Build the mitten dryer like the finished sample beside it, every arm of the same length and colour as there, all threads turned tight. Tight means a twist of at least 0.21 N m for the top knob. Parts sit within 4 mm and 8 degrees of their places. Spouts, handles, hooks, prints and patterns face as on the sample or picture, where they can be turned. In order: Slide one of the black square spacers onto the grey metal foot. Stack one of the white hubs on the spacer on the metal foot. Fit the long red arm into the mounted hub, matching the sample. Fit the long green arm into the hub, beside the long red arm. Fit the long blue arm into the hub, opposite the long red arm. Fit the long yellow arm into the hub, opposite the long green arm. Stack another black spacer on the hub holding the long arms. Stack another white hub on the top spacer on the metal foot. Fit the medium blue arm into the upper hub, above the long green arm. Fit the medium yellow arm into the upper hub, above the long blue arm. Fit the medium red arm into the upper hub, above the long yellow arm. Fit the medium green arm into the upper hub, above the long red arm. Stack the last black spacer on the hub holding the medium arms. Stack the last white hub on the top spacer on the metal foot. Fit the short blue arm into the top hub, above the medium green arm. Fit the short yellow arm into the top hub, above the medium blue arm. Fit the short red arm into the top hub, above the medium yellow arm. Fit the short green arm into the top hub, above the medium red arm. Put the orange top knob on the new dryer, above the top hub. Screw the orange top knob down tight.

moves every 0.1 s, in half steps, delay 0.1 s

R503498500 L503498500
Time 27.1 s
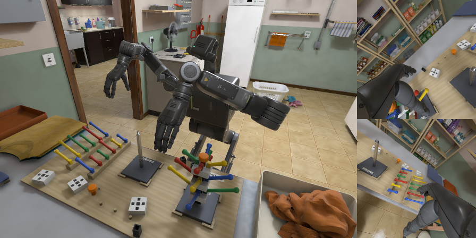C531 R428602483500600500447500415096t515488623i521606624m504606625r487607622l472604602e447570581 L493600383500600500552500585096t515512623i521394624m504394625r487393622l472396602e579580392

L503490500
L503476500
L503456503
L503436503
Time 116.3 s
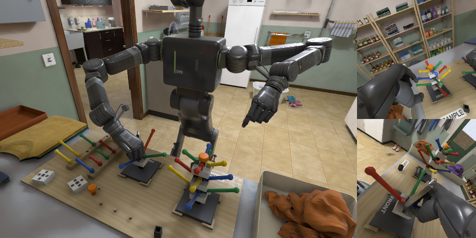C531 R460639402508599509588497453000t515536624i516558625m506544567r490541559l479538555e405573475 L558587388458591492540526588018t515476624i515431625m507457574r490460566l479461559e649541461

hold
hold
hold
hold
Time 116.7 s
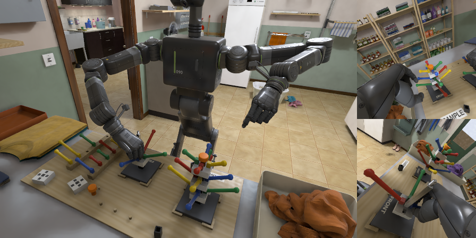C531 R460639403508599509588497453000t515536624i516558625m506544567r490541559l479538555e404572476 L558587387458591492540526588018t515476624i515431625m507457574r490460566l479461559e649541461

hold
R499500504502498501500t503523491i505475489
Rt501504499i501495499
Rt500499500i500501500
Rt500499500i500501500
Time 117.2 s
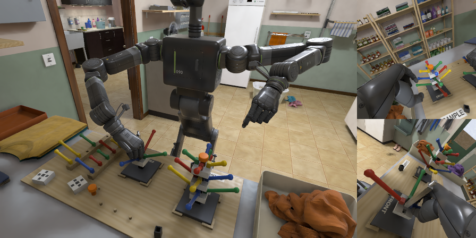C531 R461639403507599510589498454001t515535624i516558626m506544567r490541559l479538555e405572475 L558587387458591492540526588018t515476624i515431625m507457574r490460566l479461559e649541461

Rt500499499i500502499
Rt500498499i500502499
R497496500t500493500i499507500m500500502r500500502l500500501
R497490500t500491501i499510500m500501503r500499504l500500502
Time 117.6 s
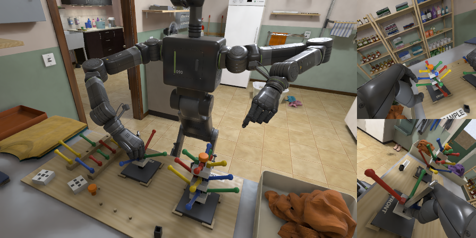C531 R461639403507599510589498454005t515533623i516561625m506544567r490541559l479538555e405572475 L558587387458591492540526588018t515476624i515431625m507457574r490460566l479461559e649541461

R495478496t500494501i499507500m500501504r500499504l500501504
R495468493500502500500i500503500m500501503r500500504
R490460490500508500500r500500503
R486458491500518500500i500499500m500500502l500500501
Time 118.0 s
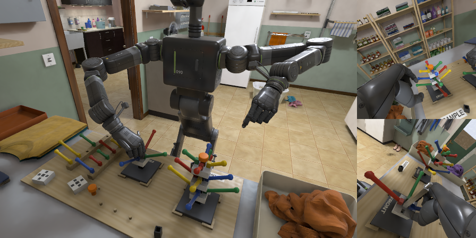C531 R460636402507599510588498453017t514525624i515569625m506545571r490540563l479538558e404571475 L558587387458591492540526588018t515476624i515431625m507457574r490460566l479461559e649541461

R480462496500534500500r500500502l500500501
R476472504500550500500e471460535
R469484513500564500500m500499501e467450543
R459492521500570500500e468446549
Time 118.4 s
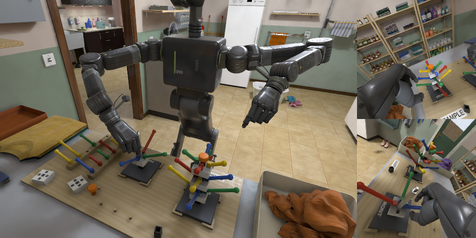C531 R457629401509599508576499435017t514525624i515569625m506545572r490540566l479539559e400565479 L558587387458591492540526588018t515476624i515431625m507457574r490460566l479461559e649541461

R443500525501568498500m500499501e469462557
R426504527500562497500m500500501e472478560
R405514530501556498500e473492564
R392522533503552497500e475502568
